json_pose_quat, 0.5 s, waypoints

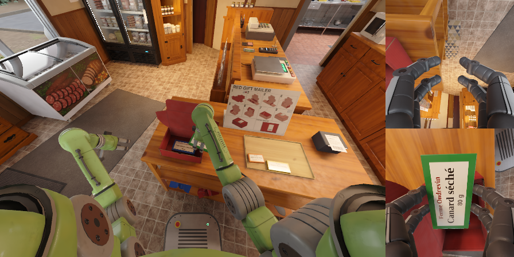R 488 -52 993, 11 -5 -99, -89 43 -12, 70, tips 19 -43 146, 18 43 147, -18 43 147, -18 -43 146. L 477 381 1000, 47 -15 -87, 23 97 -5, 30, tips 18 23 147, 18 -23 147, -18 -23 147, -18 23 147. Base. Head 0 52. Camera 108 1 1602, 62 0 -79, 0 -100 0
{"right": {"position": [0.488, -0.052, 0.993], "rotation": [0.034, -0.532, 0.845, -0.052], "gripper": 0.070, "thumb": [0.019, -0.043, 0.146], "index": [0.018, 0.043, 0.147], "middle": [-0.018, 0.043, 0.147], "ring": [-0.018, -0.043, 0.146]}, "left": {"position": [0.477, 0.381, 1.000], "rotation": [0.248, 0.106, 0.962, -0.051], "gripper": 0.030, "thumb": [0.018, 0.023, 0.147], "index": [0.018, -0.023, 0.147], "middle": [-0.018, -0.023, 0.147], "ring": [-0.018, 0.023, 0.147]}, "base": [0.000, 0.000, 0.000], "head": [0.000, 0.902]}

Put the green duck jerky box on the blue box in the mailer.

{"right": {"position": [0.514, 0.061, 0.992], "rotation": [0.040, -0.621, 0.781, -0.053], "gripper": 0.055, "thumb": [0.019, -0.034, 0.146], "index": [0.018, 0.030, 0.145], "middle": [-0.018, 0.030, 0.146], "ring": [-0.018, -0.029, 0.145]}, "left": {"rotation": [0.249, 0.106, 0.961, -0.052]}}
